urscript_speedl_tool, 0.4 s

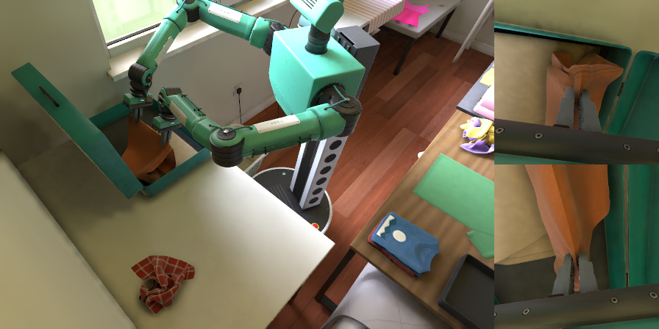R -430 943 1008, -22 95 -23, -65 -32 -69, 7. L -288 944 880, -22 95 -23, -65 -32 -69, 7. Base. Camera 1896, 4 77 63, 100 -5 0

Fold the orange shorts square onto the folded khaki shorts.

speedl(in_tool([0.002, -0.083, -0.010, 0.35, 0.01, 0.00]), a=5) # right
rq_move(242) # right
speedl(in_tool([0.004, -0.084, -0.012, 0.37, 0.00, 0.00]), a=5) # left
rq_move(243) # left
set_base([0.000, 0.000, 0.000])
